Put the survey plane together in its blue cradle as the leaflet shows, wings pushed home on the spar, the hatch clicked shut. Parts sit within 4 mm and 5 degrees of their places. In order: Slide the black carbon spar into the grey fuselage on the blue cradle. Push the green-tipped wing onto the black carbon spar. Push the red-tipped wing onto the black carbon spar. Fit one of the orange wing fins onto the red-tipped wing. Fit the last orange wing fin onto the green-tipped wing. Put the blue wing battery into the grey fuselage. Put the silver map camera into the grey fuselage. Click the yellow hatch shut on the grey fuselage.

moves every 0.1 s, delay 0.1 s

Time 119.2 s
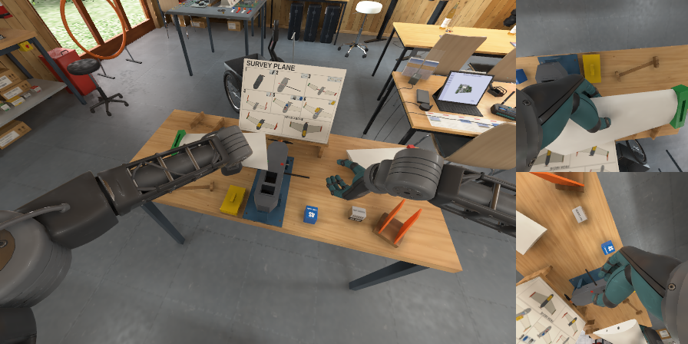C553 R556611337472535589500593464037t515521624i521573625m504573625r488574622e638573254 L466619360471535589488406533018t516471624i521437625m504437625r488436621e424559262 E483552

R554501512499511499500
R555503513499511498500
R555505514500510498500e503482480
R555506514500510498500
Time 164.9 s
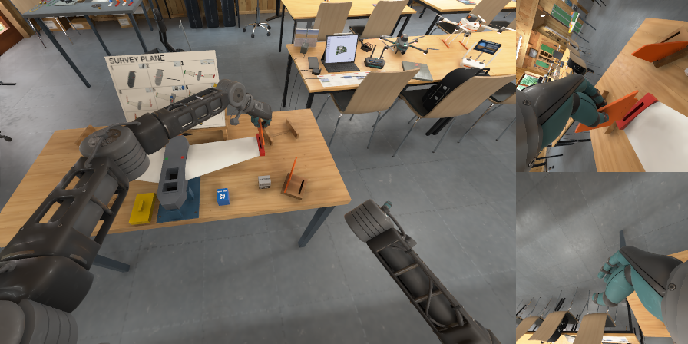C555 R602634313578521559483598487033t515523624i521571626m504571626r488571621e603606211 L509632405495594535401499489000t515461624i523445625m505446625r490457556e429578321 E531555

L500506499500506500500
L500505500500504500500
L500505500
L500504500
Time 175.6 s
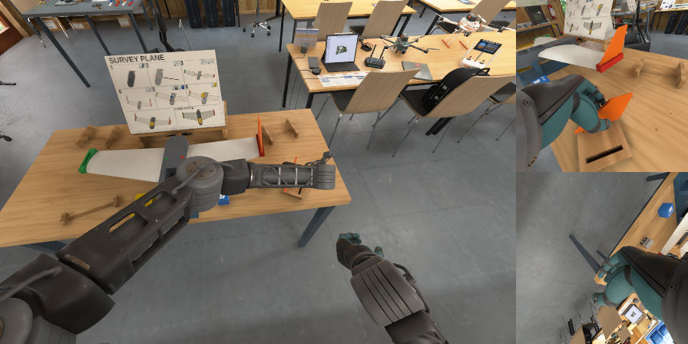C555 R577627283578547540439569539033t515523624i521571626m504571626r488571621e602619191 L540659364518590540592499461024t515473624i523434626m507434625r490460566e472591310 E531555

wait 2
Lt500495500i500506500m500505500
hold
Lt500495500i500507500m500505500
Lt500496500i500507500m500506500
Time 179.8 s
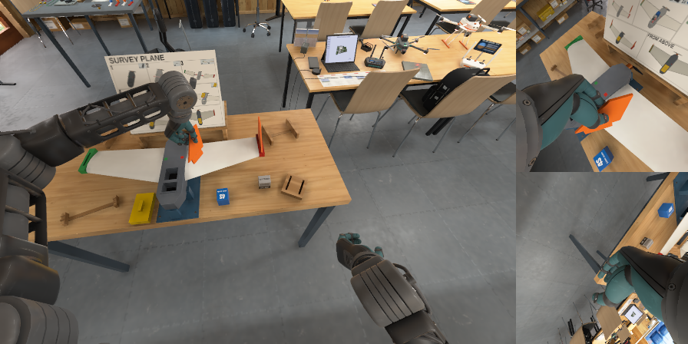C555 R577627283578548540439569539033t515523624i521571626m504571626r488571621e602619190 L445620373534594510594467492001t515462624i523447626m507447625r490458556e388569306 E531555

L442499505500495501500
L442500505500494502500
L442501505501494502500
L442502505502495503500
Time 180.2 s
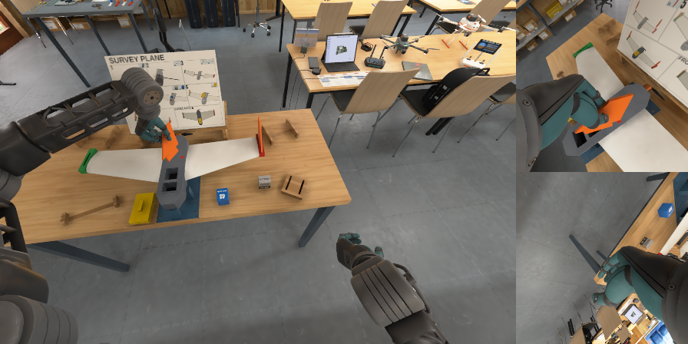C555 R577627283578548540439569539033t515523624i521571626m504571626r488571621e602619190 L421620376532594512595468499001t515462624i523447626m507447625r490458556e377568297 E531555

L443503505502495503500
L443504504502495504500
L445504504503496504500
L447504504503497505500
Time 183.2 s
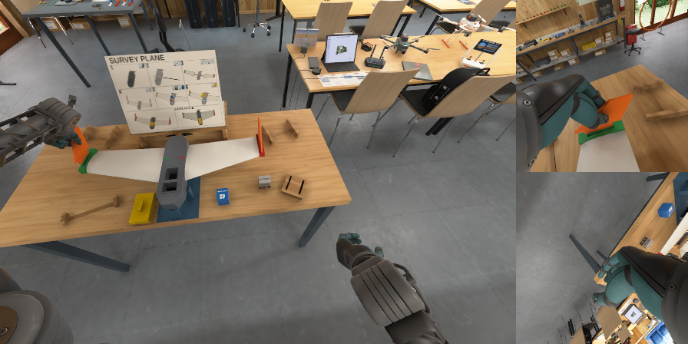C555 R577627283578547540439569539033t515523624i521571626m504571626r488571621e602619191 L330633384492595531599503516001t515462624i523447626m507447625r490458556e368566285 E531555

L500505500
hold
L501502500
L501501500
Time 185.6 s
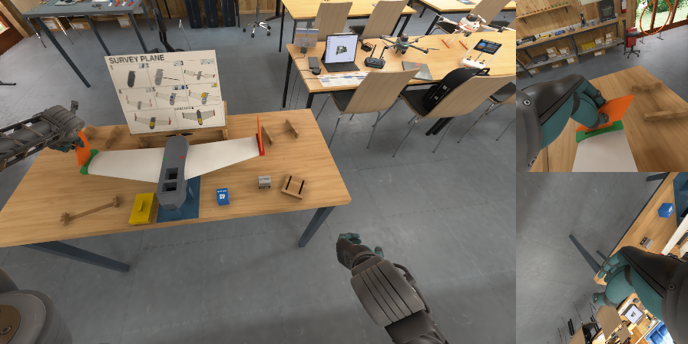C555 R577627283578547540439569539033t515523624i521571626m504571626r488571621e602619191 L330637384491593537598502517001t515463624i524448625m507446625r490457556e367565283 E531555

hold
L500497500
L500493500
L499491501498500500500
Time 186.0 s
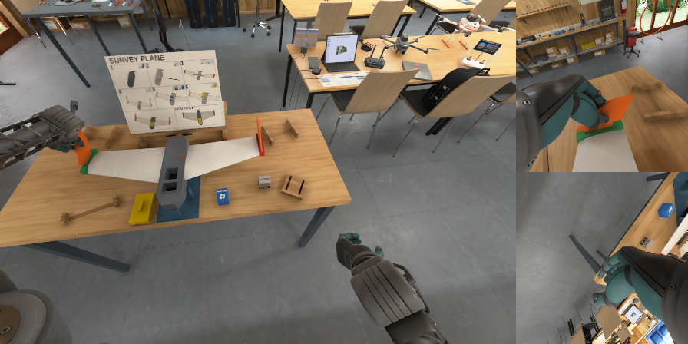C555 R577627283578547540439569539033t515523624i521571626m504571626r488571621e602619191 L330636383491593537598502517001t515463624i524448625m507446625r490457556e367565283 E531555

L499491502495501500500
L500493502494501500500
L500495501495501499500
hold
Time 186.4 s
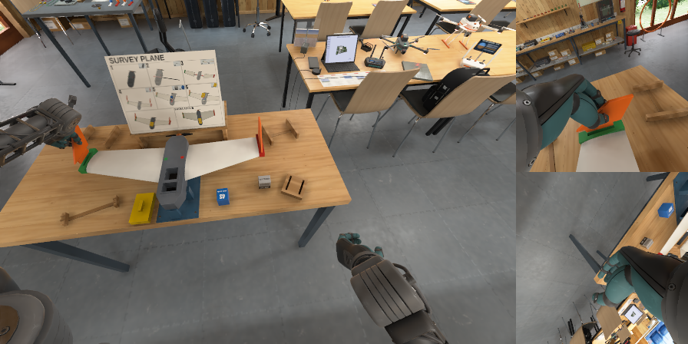C555 R577627283578547540439569539033t515523624i521571626m504571626r488571621e602619191 L330633384492595531599503516001t515463624i524448625m507446625r490457556e367565284 E531555

L500500500499500500500
hold
hold
hold
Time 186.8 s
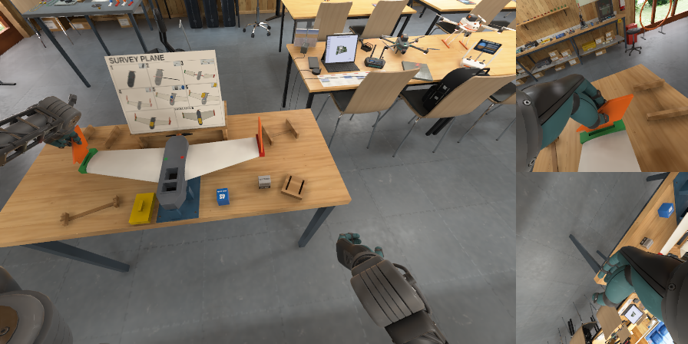C555 R577627283578547540439569539033t515523624i521571626m504571626r488571621e602619191 L330632384492595529599503516001t515463624i524448625m507446625r490457556e368566285 E531555

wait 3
L499500500t504480492m498510495
hold
hold
Li497512495m500508496
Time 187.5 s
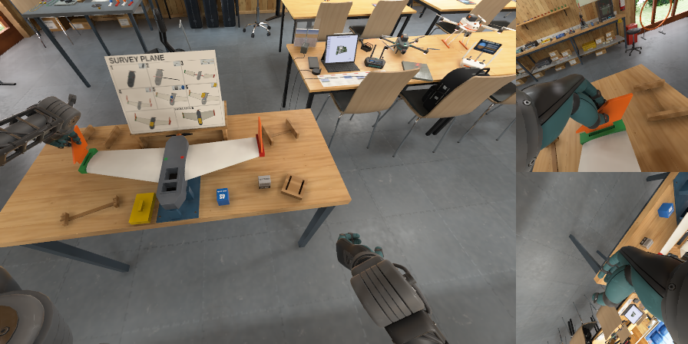C555 R577627283578547540439569539033t515523624i521571626m504571626r488571621e602619191 L330632384492595529599503516001t515463624i524447625m505447625r490457556e368566285 E531555

hold
hold
L499501500499500499500
L499502500498499498500i495510495m499509495
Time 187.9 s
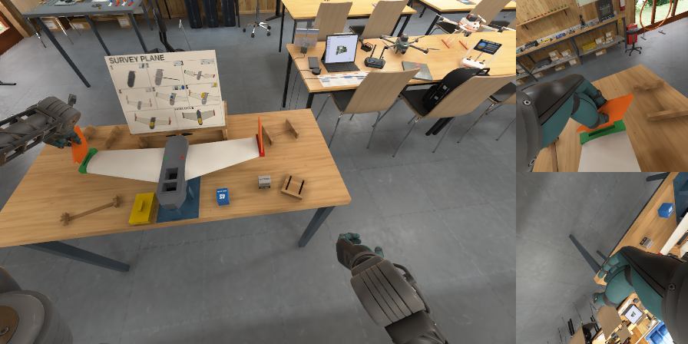C555 R577627283578547540439569539033t515523624i521571626m504571626r488571621e602619191 L330633384492595529599503516001t516463624i526448625m506446625r490457556e368566285 E531555

L499502501498499498500
L500502501499499498500
L500503500t503481493i497513495m499509496
L500504500
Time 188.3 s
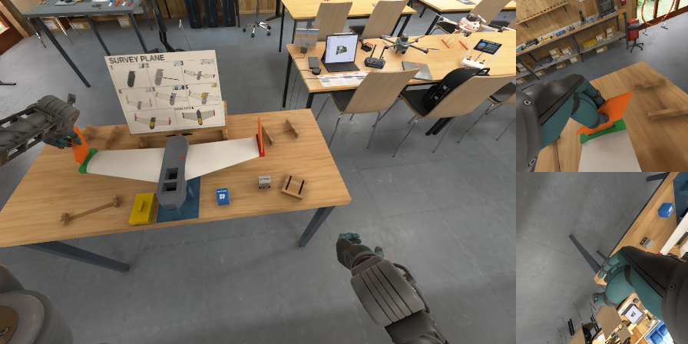C555 R577627283578547540439569539033t515523624i521571626m504571626r488571621e602619191 L330633384495596527599501517001t516462624i523447625m506447625r490457556e369566286 E531555

L500505500
L500504500
L500502500
L501501500
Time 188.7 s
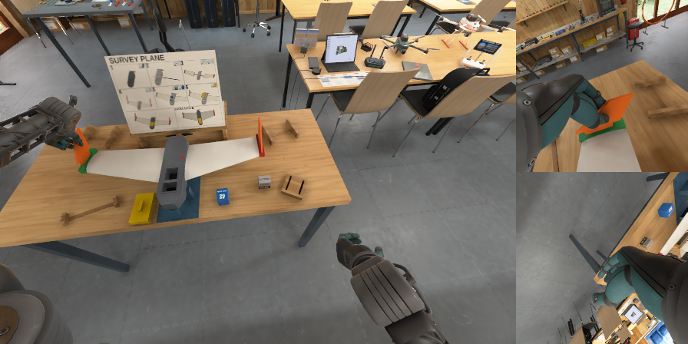C555 R577627283578547540439569539033t515523624i521571626m504571626r488571621e602619191 L330635384495596527599501517001t515463624i524448625m506447625r490457556e369567287 E531555

L502500500
L502500500
L502500500
L502500500
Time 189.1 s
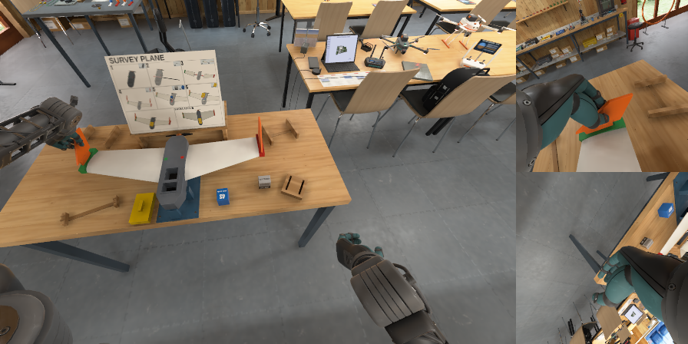C555 R577627283578547540439569539033t515523624i521571626m504571626r488571621e602619191 L330635384494596527598501517001t515463624i524448625m506447625r490457556e369567287 E531555

L502500500
L502500500
L502500501t503480492m500507496
L501500501
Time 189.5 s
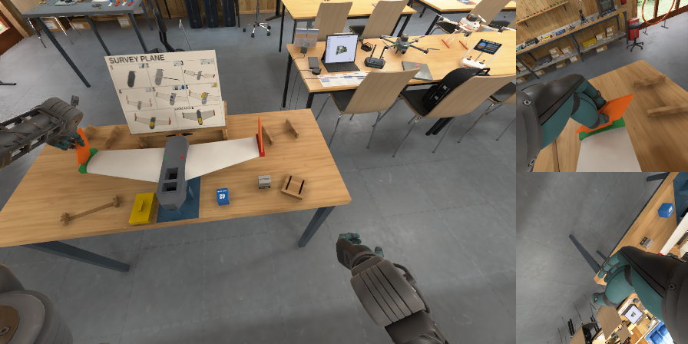C555 R577627283578547540439569539033t515523624i521571626m504571626r488571621e602619191 L331635384494596527599501517001t515463624i524448625m506447625r490457556e369567287 E531555

L498501502
L496501502
L496501501
L497500499502500500500
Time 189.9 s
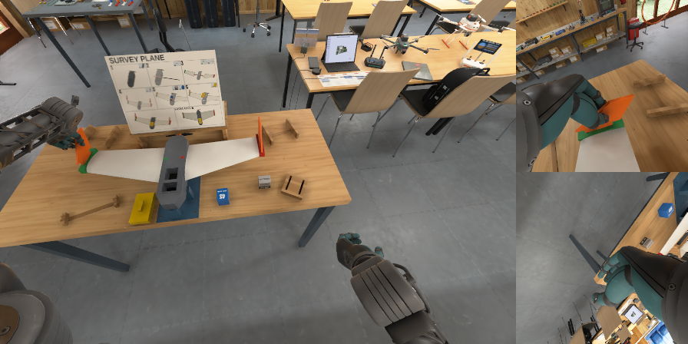C555 R577627283578547540439569539033t515523624i521571626m504571626r488571621e602619191 L330636385495596527599501517001t515463624i524448625m506446625r490457556e369567287 E531555

L499501498503500501500
L500501498504500501500
L501502499
L501501499502500500500
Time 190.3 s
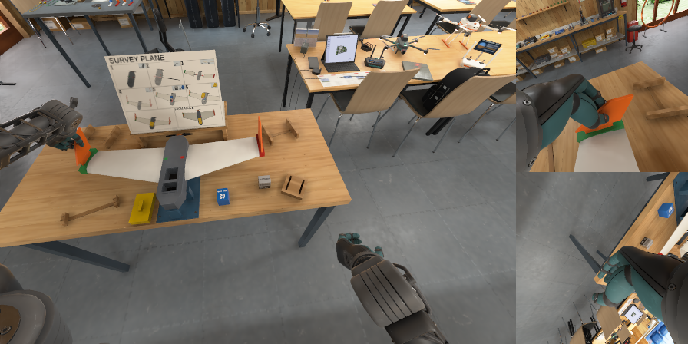C555 R577627283578547540439569539033t515523624i521571626m504571626r488571621e602619191 L330636384494595531599501517001t515463624i524448625m506446625r490457556e368566286 E531555

L501502498502500500500
hold
L500501499501500500500
L500500500
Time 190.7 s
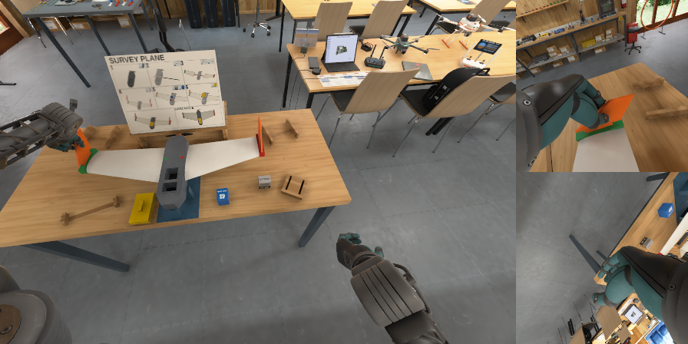C555 R577627283578547540439569539033t515523624i521571626m504571626r488571621e602619191 L330637384494594533599501517001t515463624i524448625m506446625r490457556e367566285 E531555

hold
hold
L501502498503499501500
L501505496506498502500
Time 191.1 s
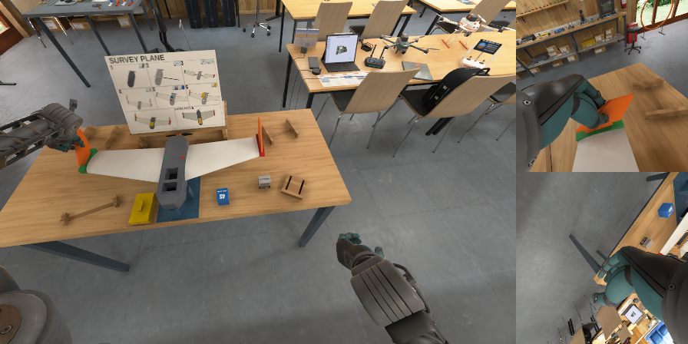C555 R577627283578547540439569539033t515523624i521571626m504571626r488571621e602619191 L330637384494594534598500517001t515463624i524448625m506446625r490457556e367566284 E531555

L501507496505498502500
L501508497
L501506500500500501500
L501505500
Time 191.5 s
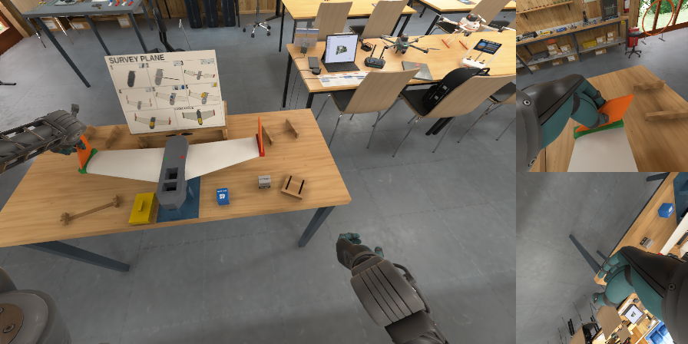C555 R577627283578547540439569539033t515523624i521571626m504571626r488571621e602619191 L330639383491592539598502519001t515463624i524448625m506446625r490457556e366565283 E531555

L500503500500500501500
hold
hold
hold
L501500500t501490497i498507497m500504498
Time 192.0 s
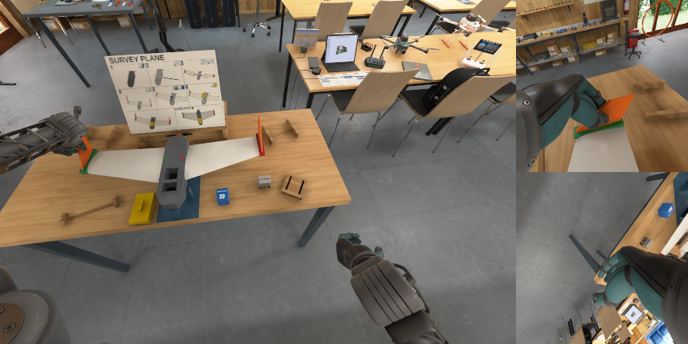C555 R577627283578547540439569539033t515523624i521571626m504571626r488571621e602619191 L330640383490592539598503519001t515463624i524448625m506446625r490457556e367565283 E531555

L503500500t499500500i500501500m500501500
L504500501t500502500i500498500m500498500
L505500501t500504500i500496500m500496500
L505500501t500508499i501488499m500490499r500501502
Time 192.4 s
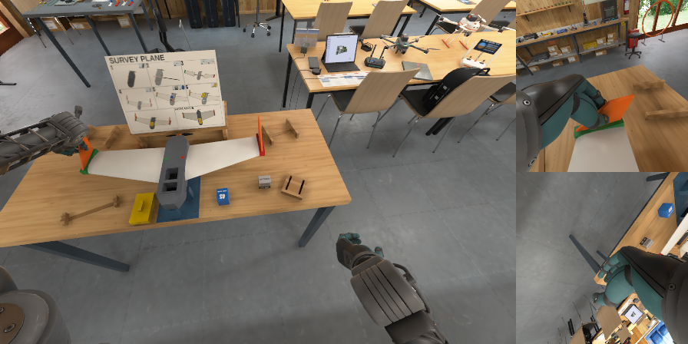C555 R577627283578547540439569539033t515523624i521571626m504571626r488571621e602619191 L331640383490592539598503519005t515465624i524446626m507444626r490457556e367565283 E531555

L504500500t500507500i501487499m500490499r500502506
L502500500t500503500i499491499r500503507
L500499500i499498500m500498500r500502506
L497496498i499502501m500501501r500501504
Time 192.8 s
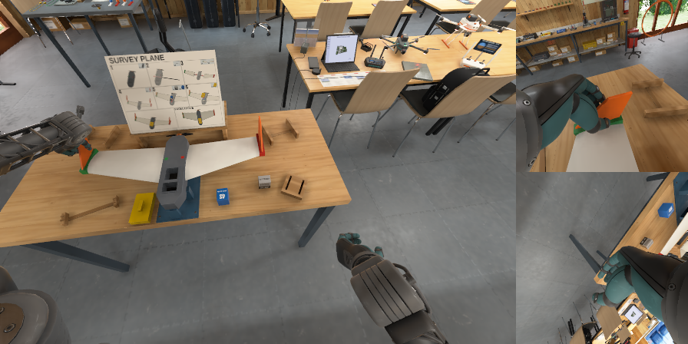C555 R577627283578547540439569539033t515523624i521571626m504571626r488571621e602619191 L333640383490592539598503519023t515471624i524433625m507434625r490459562e367565283 E531555

L495490495
L496481491r500500502
L500473489
L502468489
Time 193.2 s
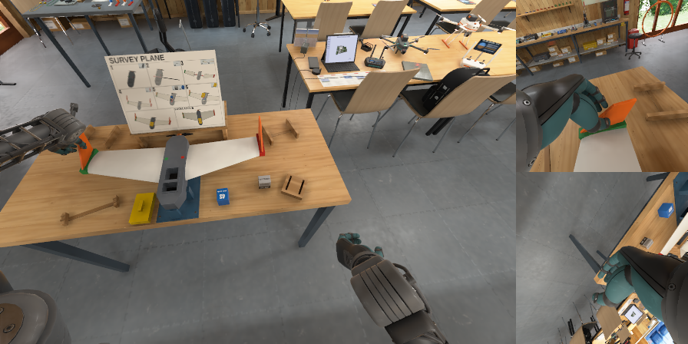C555 R577627283578547540439569539033t515523624i521571626m504571626r488571621e602619191 L331635380490592539598503519020t515471624i524435626m507435626r490460566e365563281 E531555

L503466490
L502473493
L501481496
hold
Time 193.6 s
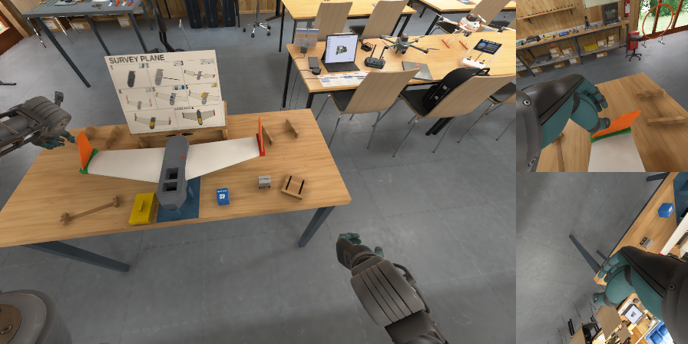C555 R577627283578547540439569539033t515523624i521571626m504571626r488571621e602619191 L332623377490592539598503519020t515471624i524435626m507435626r490460566e362559274 E531555

L501497500
L500500500
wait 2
L507502496500502500500t500512501i500488500m500488500
L515504491499505501500t500524501i500476500m500476500
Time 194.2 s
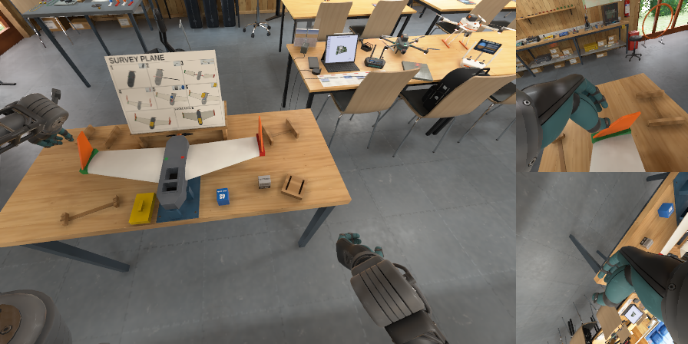C555 R577627283578547540439569539033t515523624i521571626m504571626r488571621e602619191 L332621377490592539598503519021t515471624i524435626m507435626r490460566e362558274 E531555

L528507484498509501500t500522500
L538509478498513501500i500488499e493492478
L545510474498515501500
L547511473497516501500
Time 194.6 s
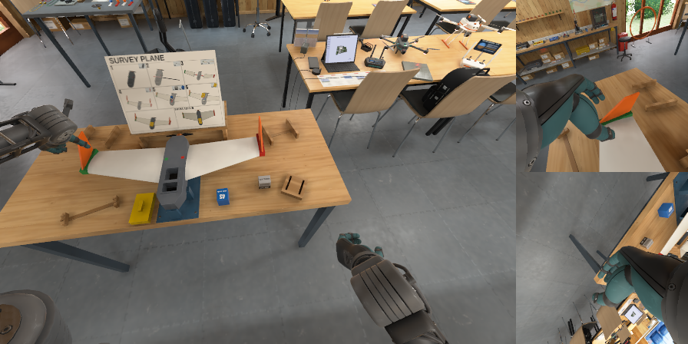C555 R577627283578547540439569539033t515523624i521571626m504571626r488571621e602619190 L345624369494592538600505505067t515494624i524412626m507412626r490460566e360555267 E531555

L548510474497516501500
L548509476497516501500
L549508477497517501500
L550507479496517501500
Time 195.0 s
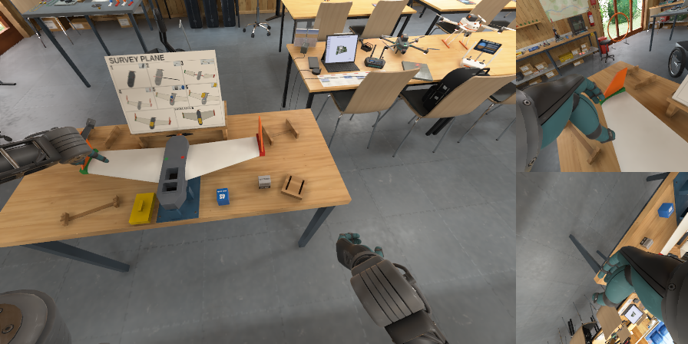C555 R577627283578547540439569539033t515523624i521571626m504571626r488571621e602619191 L364628359500594535598507483068t515495624i524412625m507412626r490460566e358551259 E531555

L552506480496517502500
L552504482497518502500e500500498
L552504483497518501500
R500500500 L552503484497518501500
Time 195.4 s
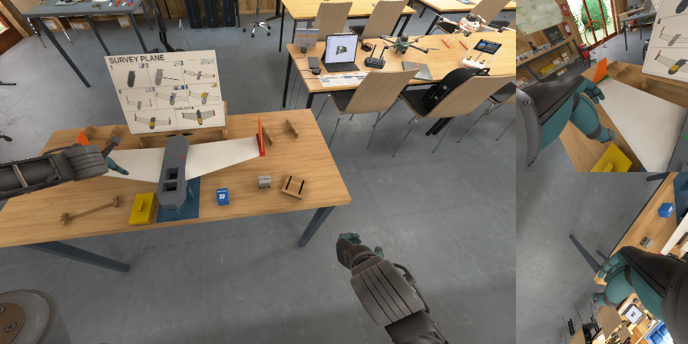C555 R577627283578547540439569539033t515523624i521571626m504571626r488571621e602619191 L385630351505595530591508459068t515495624i524412625m507412626r490460566e358549257 E531555

L553503486496518501500
L553503488497519502500
L551503490497518501500
L546503491497516501500
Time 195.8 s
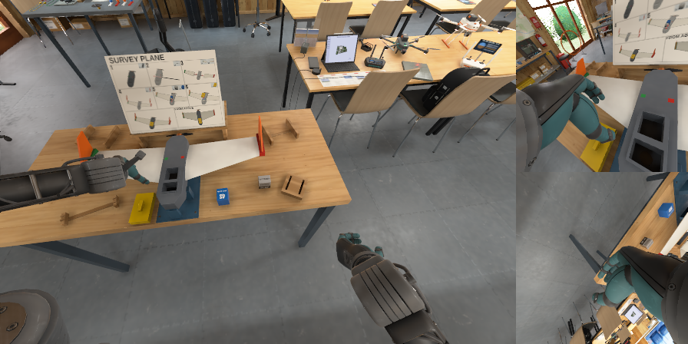C555 R577627283578547540439569539033t515523624i521571626m504571626r488571621e602619191 L407632345510597524577508437068t515495624i524412625m507412626r490460566e359550261 E531555

L534502495498512501500
L523501497498508501500
L520502497498507500500
L526503497498509500500
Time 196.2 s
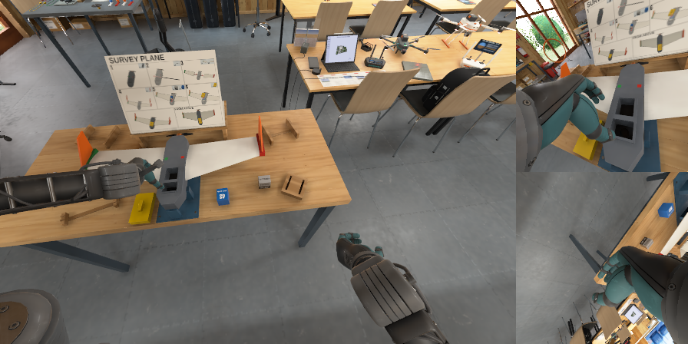C555 R577627283578547540439569539033t515523624i521571626m504571626r488571621e602619191 L420632342511598519566507425068t515495624i524412625m507412626r490460566e360553267 E531555

L537507498498513501500
L547511498497517502500
L552516499497518502500
L551520502497518502500
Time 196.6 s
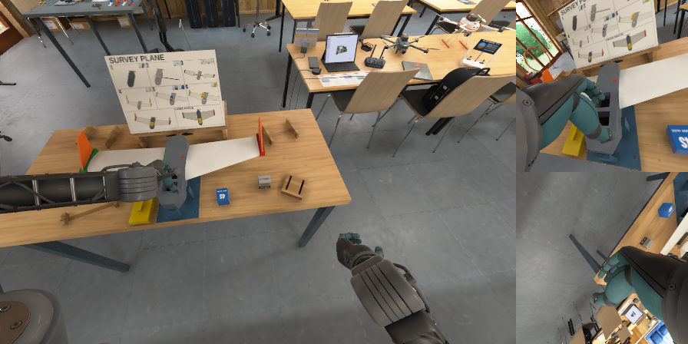C555 R577627283578547540439569539033t515523624i521571626m504571626r488571621e602619191 L436636341513598513550505414068t515495624i524412625m507411626r490460566e363558275 E531555

L550524504497518501500
L548527505497518501500
L547528505497517501500
L544527506498515501500
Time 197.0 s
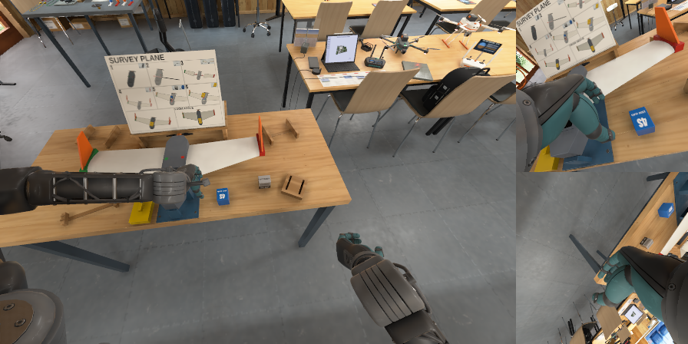C555 R577627283578547540439569539033t515523624i521571626m504571626r488571621e602619191 L456646342513599506527502404068t515495624i524412625m507411626r490460566e371569290 E531555

L534521505498512501500
L522514503499508501500
L510506501e507503507
L503502500
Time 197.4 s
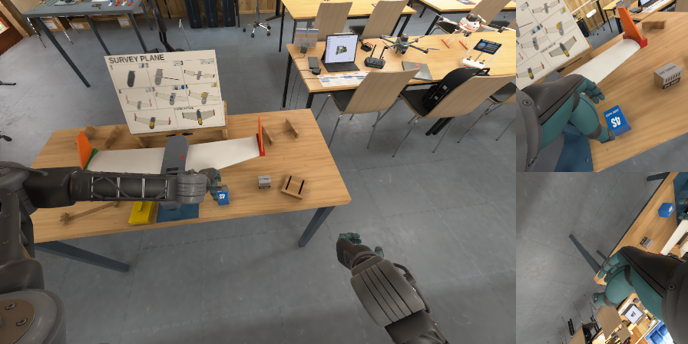C555 R577627283578547540439569539033t515523624i521571626m504571626r488571621e602619191 L468654343512599501512500401068t515495624i524412625m507411626r490460566e379579298 E531555

hold
hold
hold
L502506500
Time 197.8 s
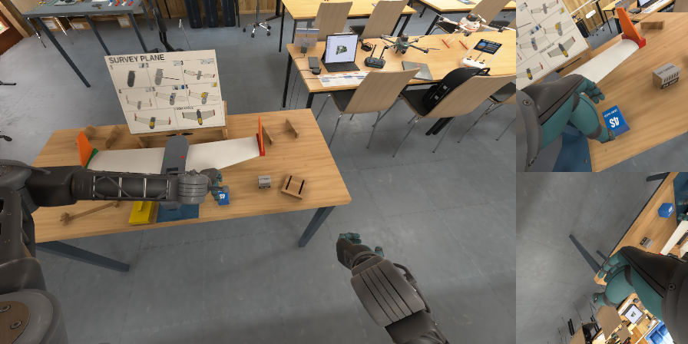C555 R577627283578547540439569539033t515523624i521571626m504571626r488571621e602619191 L469654343512599502512500401068t515495624i524412625m507411626r490460566e380578299 E531555

L503512500500499499500
L504518500
L503519501
L502518500
